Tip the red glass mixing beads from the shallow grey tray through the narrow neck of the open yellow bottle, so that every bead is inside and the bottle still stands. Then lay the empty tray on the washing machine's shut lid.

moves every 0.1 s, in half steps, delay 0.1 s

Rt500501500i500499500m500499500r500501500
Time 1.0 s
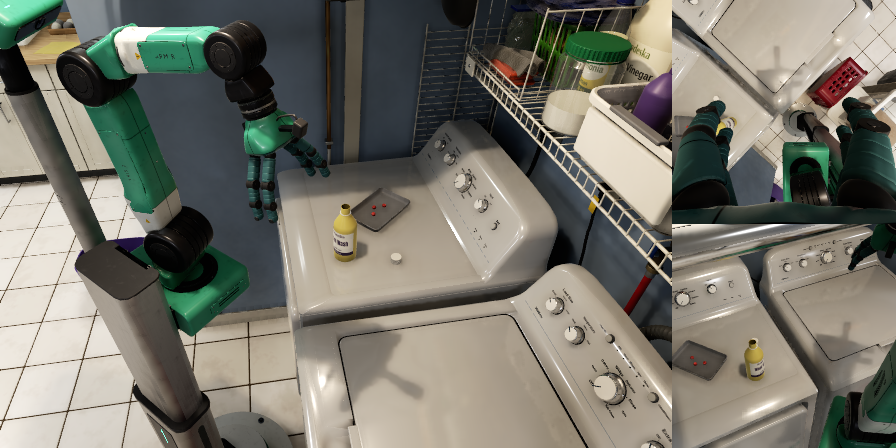C541 R484629419530594485443505418126t518426647i518574647m482574647r482426647e397589454

R507502512499490498500t500512500i500488500m500488500r500512500
R517508531501474496500
R526514551500458494500t500510499i500490499m500490499r500510499
R534520565500444492500t500506499i500490499m500490499r500510499
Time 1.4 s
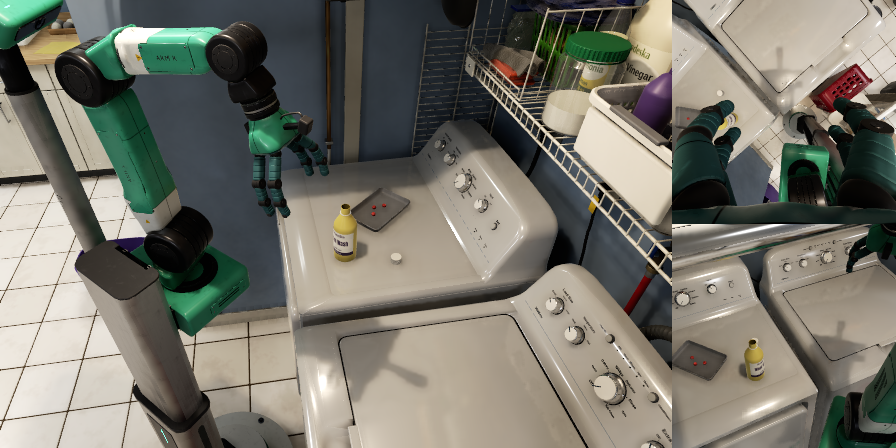C541 R486630422532594488451506413112t518436647i518564647m482564647r482436647e396589453

R540522572499438488500t500506500i500489500m500489500r500511500
R541526574496436486500t500506500i500488500m500488500r500512500
R539528575494436485500t500506500i500488500m500488500r500512500
R538528573491436482500t500507500i500488500m500488500r500512500
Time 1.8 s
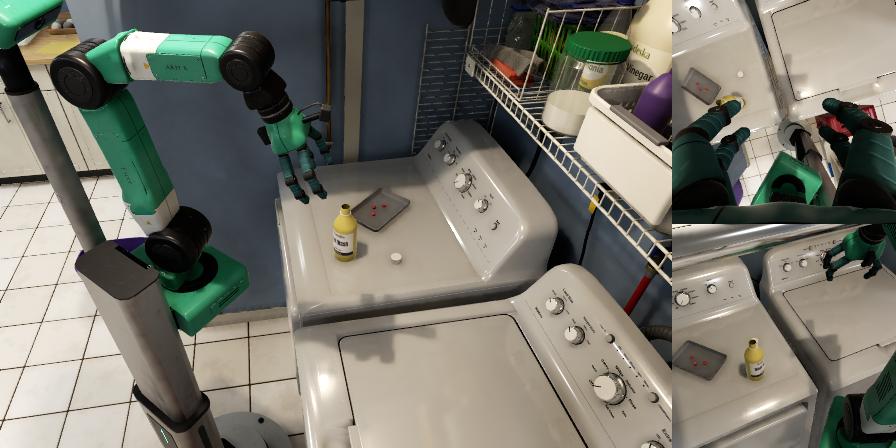C541 R494634437541591502492506401091t518444647i518551647m482551647r482449647e395589451

R538530571489436482500t500508500i500488500m500488500r500512500
R538532571489438480500t500509500i500488500m500488500r500512500
R540534570487438481500t500509500i500488500m500488500r500512500
R537536567483440482500t500509500i500488500m500488500r500512500
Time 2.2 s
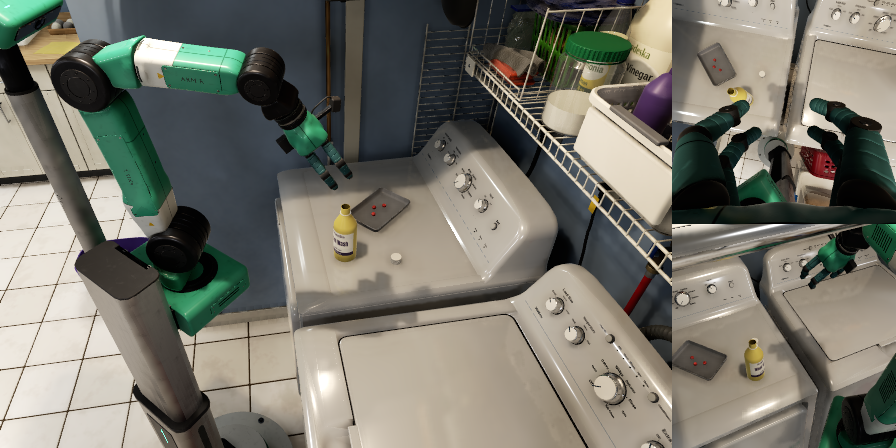C541 R502640453548586516538496407067t518454646i518537647m482537647r482463647e396589449

R536538565480440480500t500512500i500488500m500488500r500512500
R536540565480440480500t500512500i500488500m500488500r500512500
R536542565478440481500t500512500i500495500m500495500r500505500
R536544563479440483500t500512500i500495500m500495500r500505500
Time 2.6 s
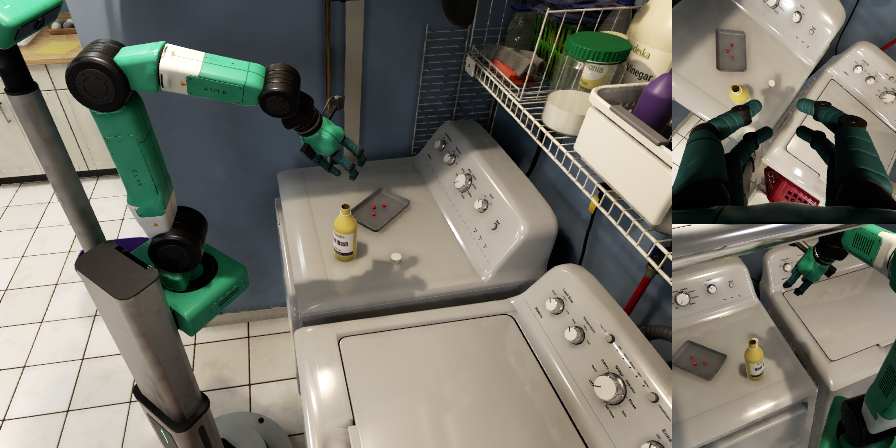C541 R509648468550582526572477434039t518468647i518522647m482522647r482478647e403588447

R536544563477442483500t500512500i500497500m500497500r500503500
R535546561475442484500t500508497i500485495m500485495r500516495
R533548560475440484500t500504500i500498500m500498500r500501500
R534548557475442484500t500509497i500487495m500487495r500512495
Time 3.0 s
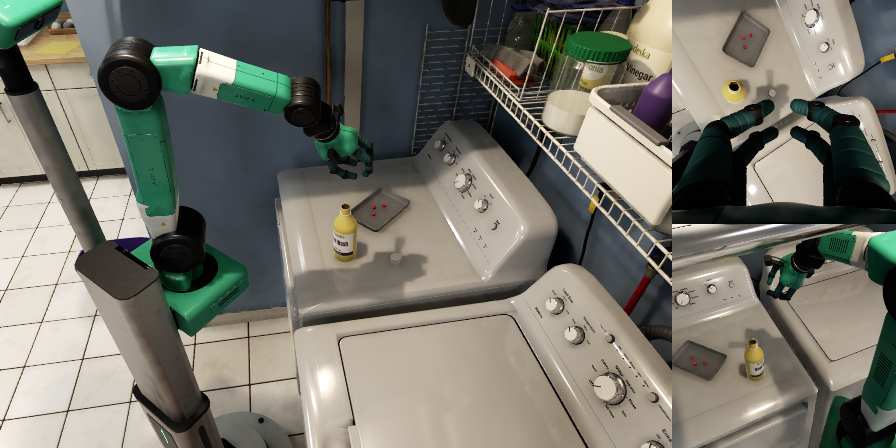C541 R517659483547582534588457481013t518483645i518512645m482512645r482488645e415587448

R534548557475442486500t500516494i500480490m500480490r500520490
R532552556474442488500t500498501i500506502m500506502r500494502
R532554556475440490500r500489504
R529556554475440490500
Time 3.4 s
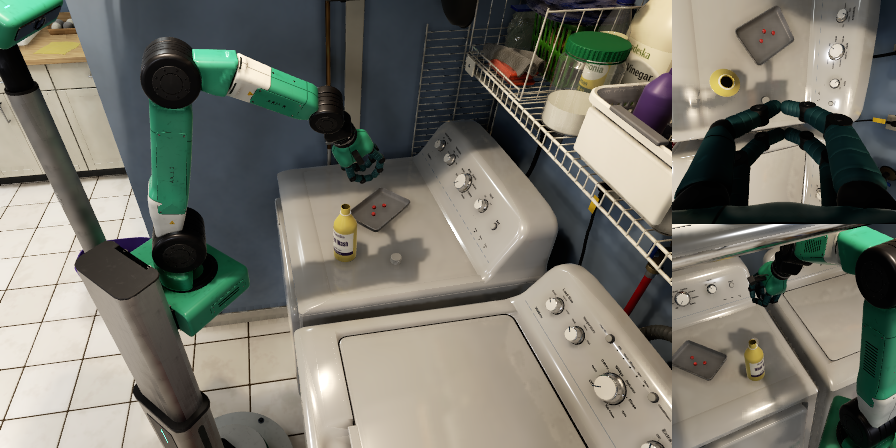C541 R524670495539584536582450528004t518488644i518508643m482509644r482491644e430589452

R529558554477440492500
R530558552477440492500
R530560550478438494500
R528562550478438496500
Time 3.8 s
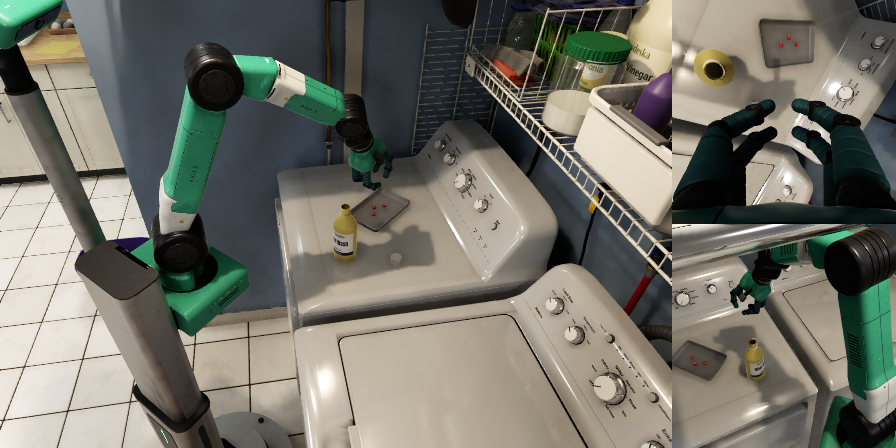C541 R529681505530588536561453564018t518483646i518517647m482517647r482483646e446594459

R528564550481438497500
R528566549483438498500
R529568546484436500500
R528568544486436502500
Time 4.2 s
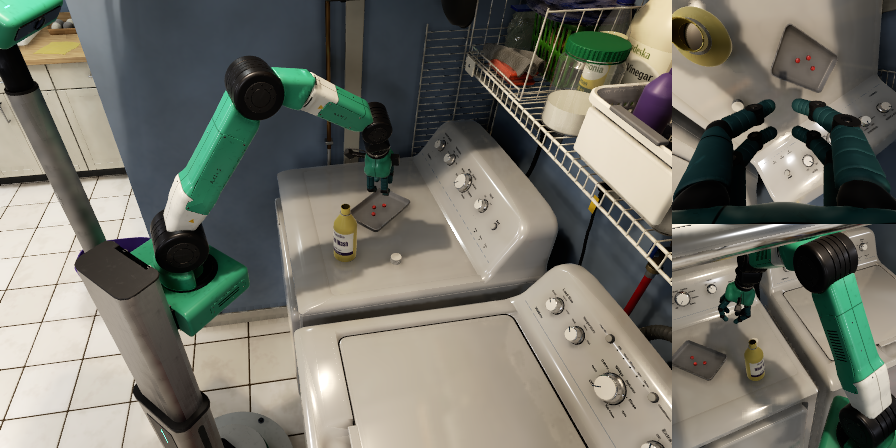C541 R535697517513594533518465592018t518483646i518517647m482517647r482483646e463603469

R526572545488436503500
R524574543490438503500
R524578543493436504500
R524578543495436505500
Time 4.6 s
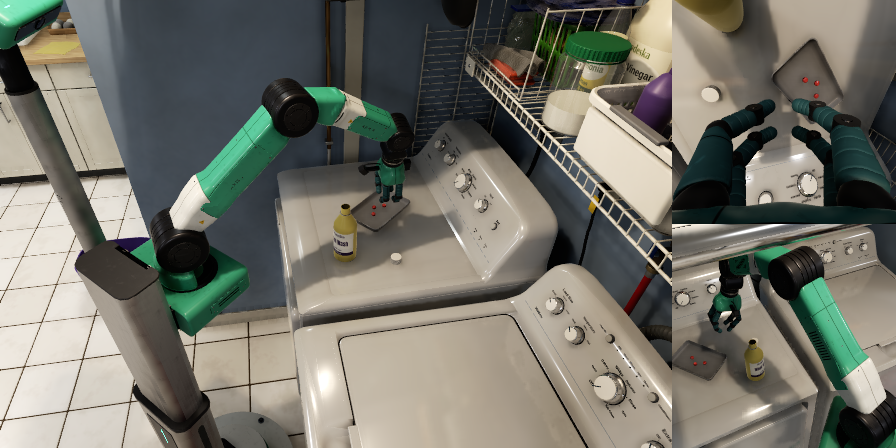C541 R540712527497596526474474593018t518483646i518517647m482517647r482483646e478619479

R525580539500436506500
R522578536502440506500
R517568531503450503500
R513552524502462501500
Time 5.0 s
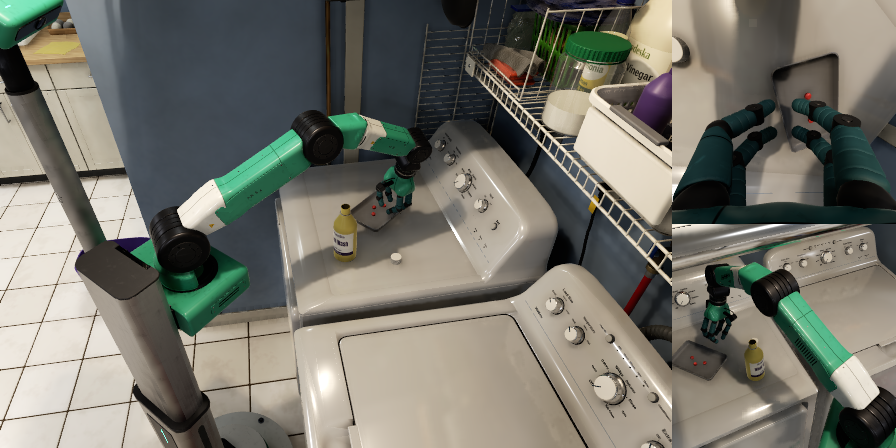C541 R544729535481596520437472572018t518483646i518517647m482517647r482483646e491642488

R507530512502476501500
R503512505
R501502502502498499500
R500500500
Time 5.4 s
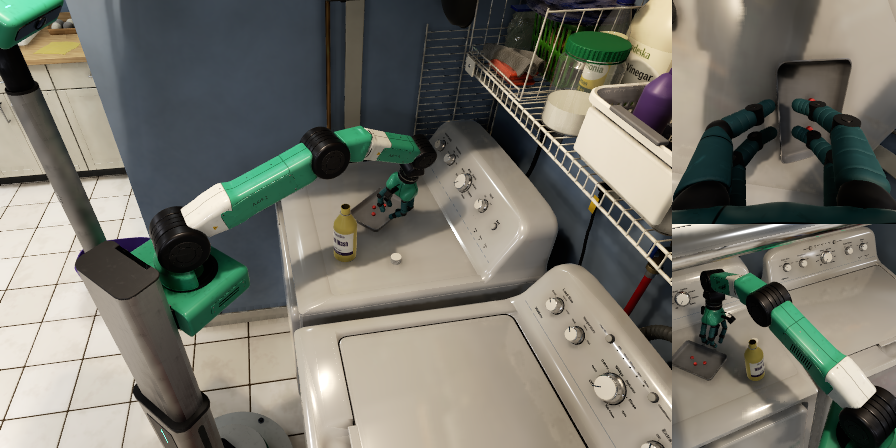C541 R546735537477596519427471562018t518483646i518517647m482517647r482483646e495654491

hold
hold
hold
R498518499
R493538498
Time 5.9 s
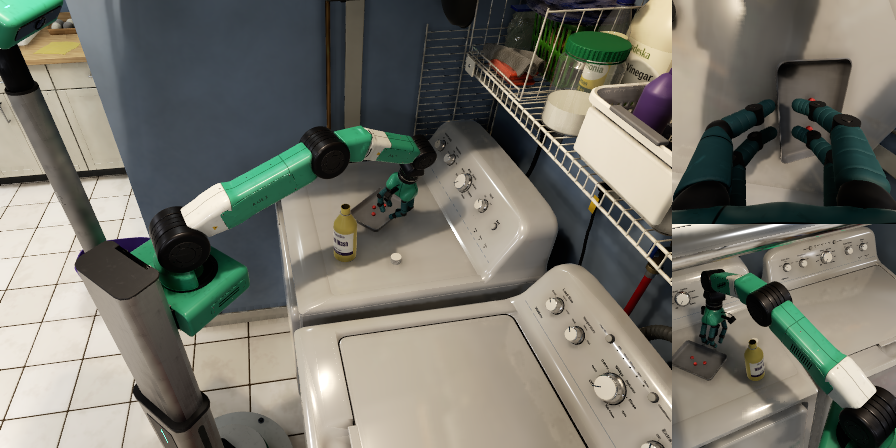C541 R546735537478596519427471561018t518483646i518517647m482517647r482483646e495654491

R491546498
R494540500
R496532499
R498524501t500504500i500495500m500495500r500504500
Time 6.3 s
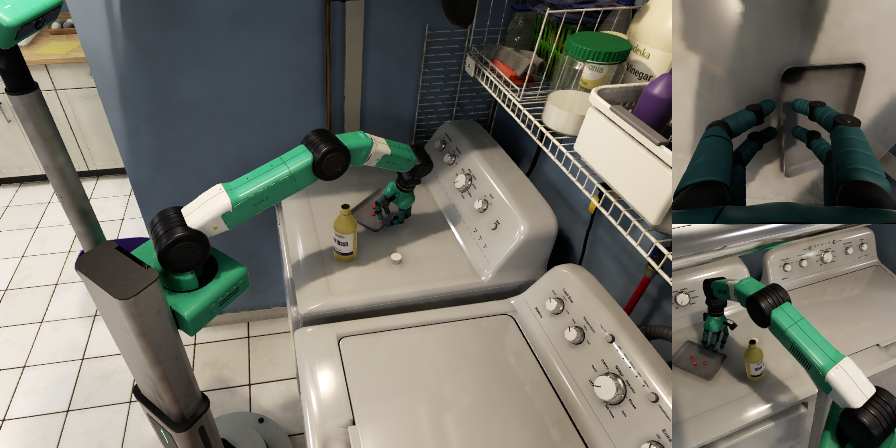C541 R544743537478596519427471562018t518483646i518517647m482517647r482483646e496656491

R498514501
R500506500t500504500i500495500m500495500r500504500
R500504500t500504500i500495500m500495500r500504500
R500506500t500504500i500495500m500495500r500504500
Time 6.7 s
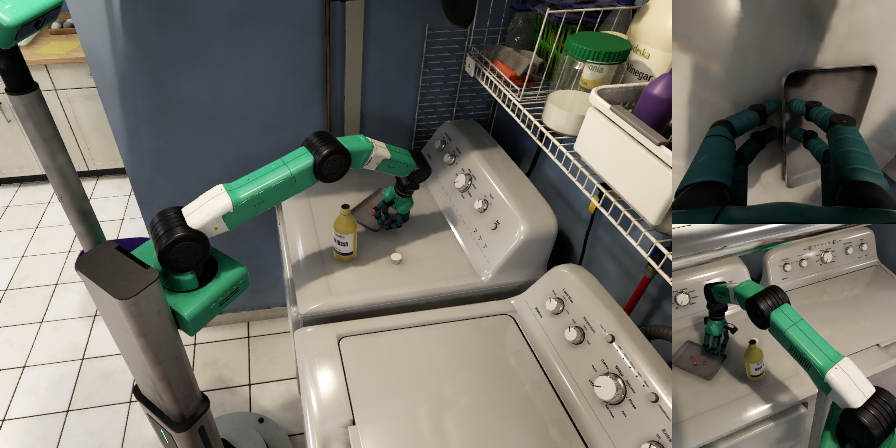C541 R544746537478596519427471562011t518487646i518513647m482513647r482486646e496658492

R500506500t500504500i500495500m500495500r500504500
R500504500t500504500i500494500m500494500r500504500
Rt500499500m500499499r500504500
Rt500499500i500500499m500500499r500505500
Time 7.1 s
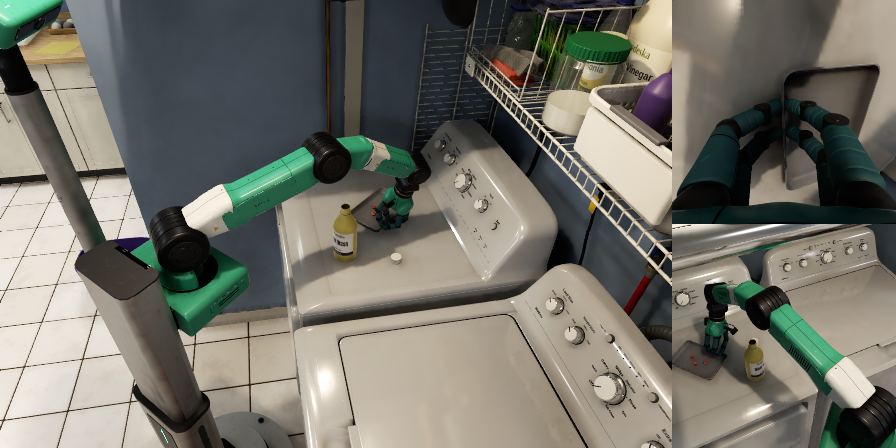C541 R544747537478596519427471561000t518491647i518508648m482508648r482491647e496658492

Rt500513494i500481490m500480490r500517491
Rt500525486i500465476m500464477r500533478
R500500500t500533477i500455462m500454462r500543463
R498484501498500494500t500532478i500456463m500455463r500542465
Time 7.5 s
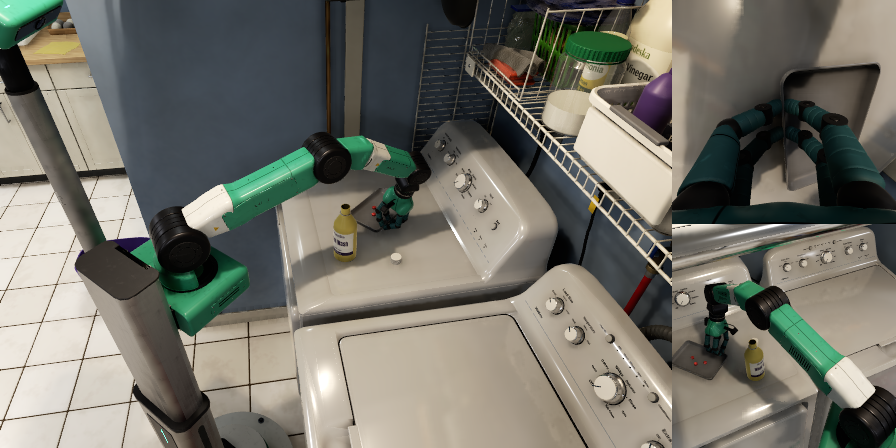C541 R544748537478596519427471562000t518493646i518506646m482506646r482494646e496658492

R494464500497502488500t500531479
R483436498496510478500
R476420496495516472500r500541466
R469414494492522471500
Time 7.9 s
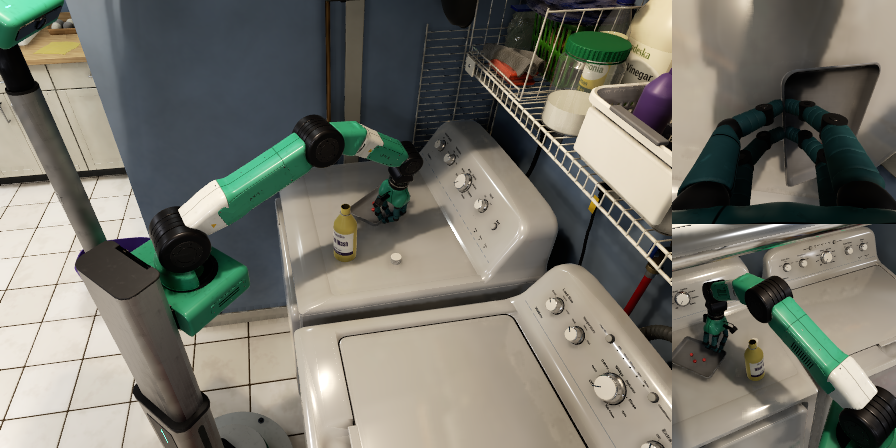C541 R542739537490598518427480566000t518494645i518506646m482506646r482495645e492647492

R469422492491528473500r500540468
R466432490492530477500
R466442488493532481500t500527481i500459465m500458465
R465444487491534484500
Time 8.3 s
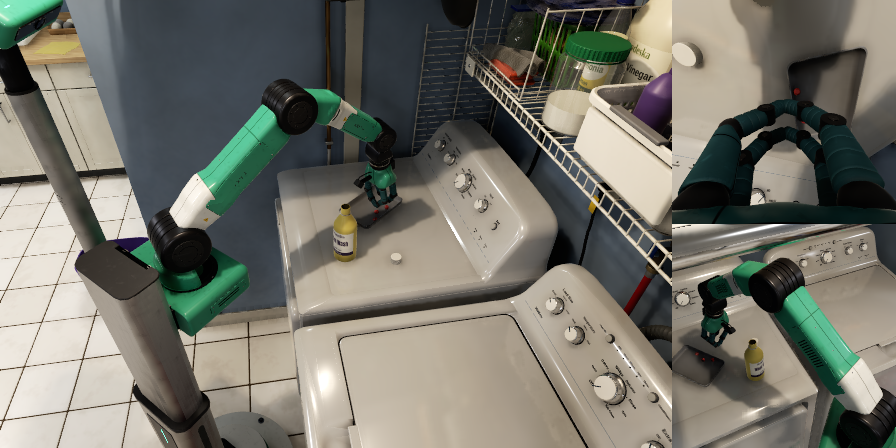C541 R537724535509599513438496578000t518497644i518504645m482504645r482497644e477624490

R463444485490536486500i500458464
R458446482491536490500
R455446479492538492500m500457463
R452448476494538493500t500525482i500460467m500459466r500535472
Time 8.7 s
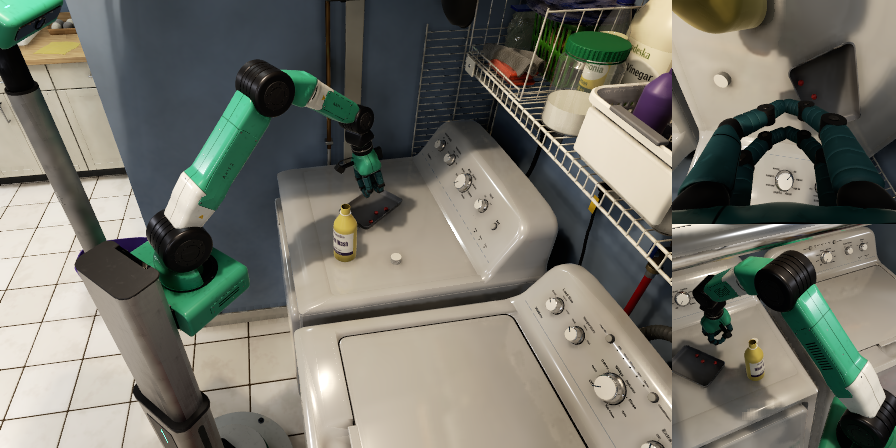C541 R529712531522598503460506591000t518496644i518505646m482505646r482497644e465612488

R450450474497540495500t500519487i500467476m500467475r500528480
R445452471496540493500t500513492i500475484m500475483r500520487
R444454467498538492500t500506496i500485491m500484490r500511494
R443456466499538490500t500500499i500495497m500494496r500501499
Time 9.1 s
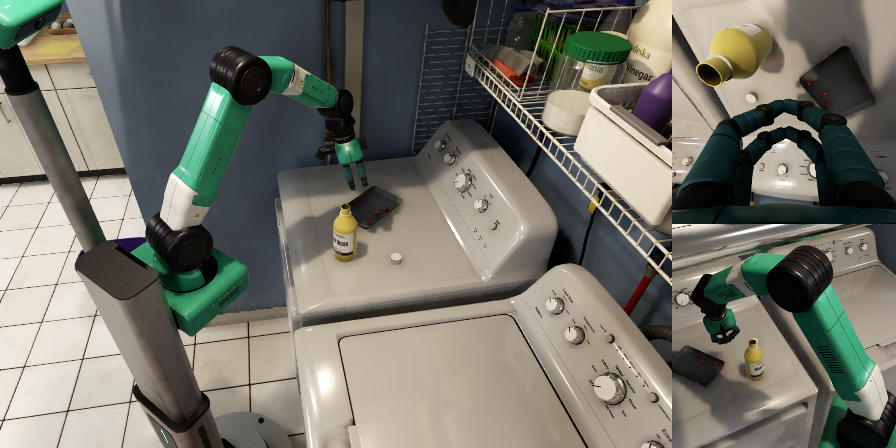C541 R517700524527596492491511599000t518495644i518505646m482505646r482496644e453604484

R441460464499538488500t500497500i500500499m500499499r500497501
R438464463499538488500m500499499r500497500
R437466459501536487500t500496501i500503501m500502501r500496502
R439468456500536485500t500496502i500502502r500496502
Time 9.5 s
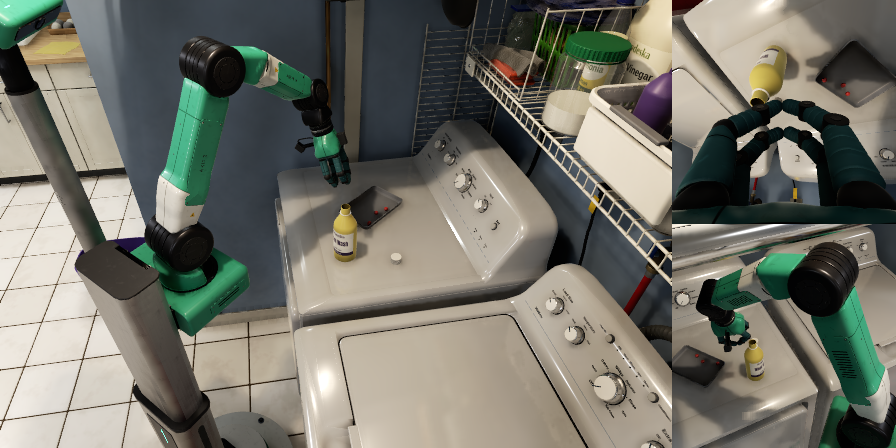C541 R504692516533593484519510598000t518491644i518506646m482506645r482492644e442596478

R438472454500538485500t500497501m500501501
R438476454498536484500t500500501i500499501r500500501
R439480452496536485500m500499500r500502500
R441484450495536483500t500497500i500499499m500501500r500499500
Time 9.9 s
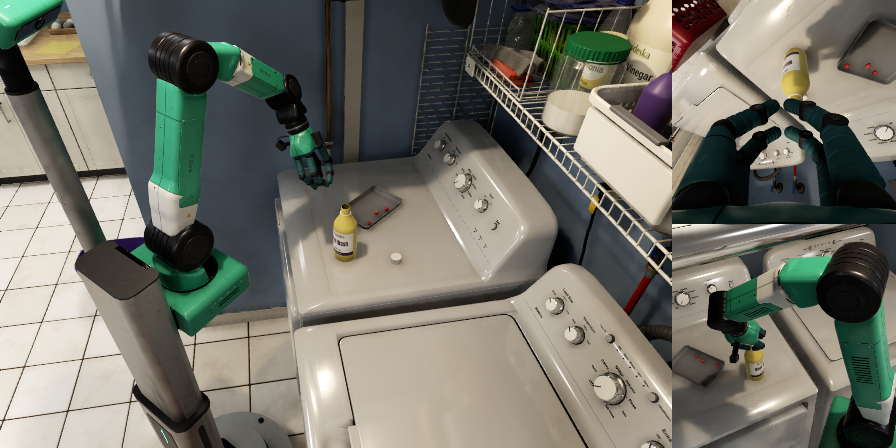C541 R491686505538589475545506589003t518488646i518507648m482508647r482489647e430591470

R440488448495536483500t500510494i500481489m500482490r500517491
R440492448493534481500t500523486i500465475m500466477r500533478
R441496443491534482500t500531480i500459464m500459465r500541467
R440500437487530481500t500524486i500467475m500467475r500534476
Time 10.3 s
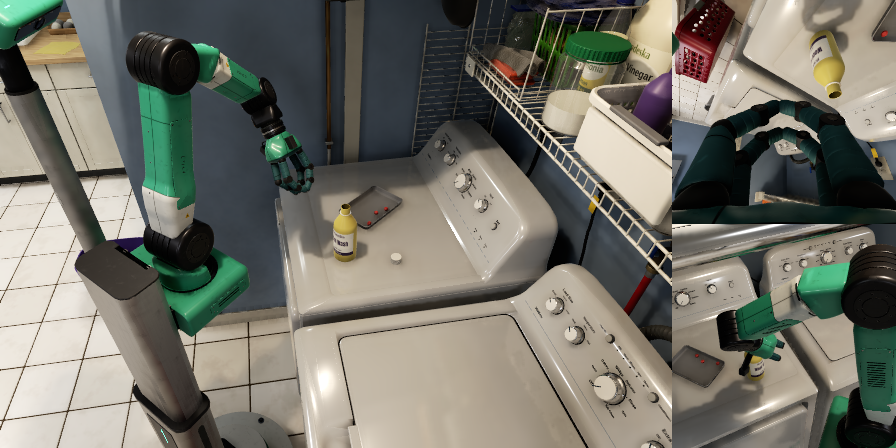C541 R479683493542582461566501575000t518491644i518500644m482503644r482493644e423589464

R441504433484528479500t500517491i500475483m500475483r500525484
R453506446483520482500t500510494i500484490m500484490r500517490
R468506465482514488500t500503498i500493496m500494496r500507496
R485504483486506495500t500496501i500503502m500503501r500497501
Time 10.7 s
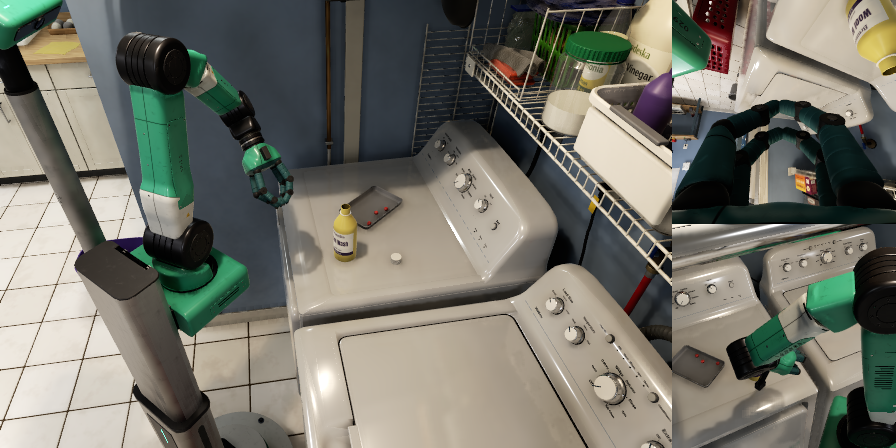C541 R468684481545571445578498562000t518490644i518501644m482503644r482493644e419588462

Ri500503501
hold
R500500500500502500500t500506498i500493496m500493496r500507496
Rt500519490i500475483m500475483r500526484
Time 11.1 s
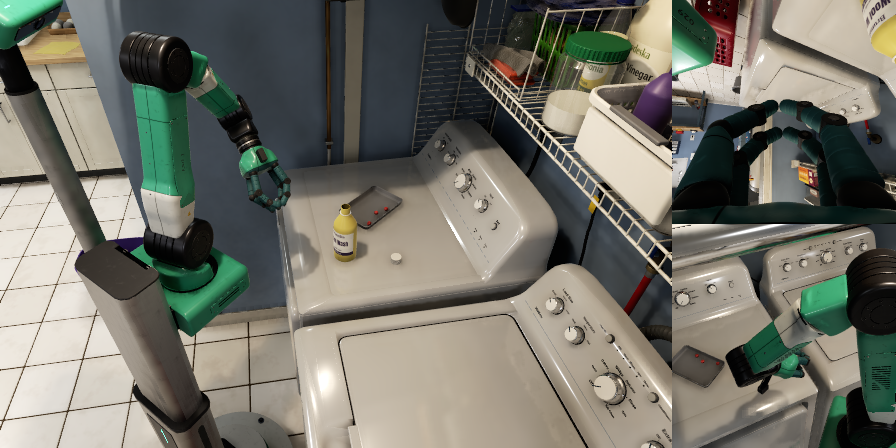C541 R467684479545568442579500561000t518487645i518503645m482506645r482490645e420589465

Rt500529481i500463468m500463469r500538470
Rt500522486i500470476m500470477r500531478
Rt500515491i500478485m500478485r500522486
Rt500508495i500487492m500487492r500513493
Rt500501499i500496498m500497498r500504498
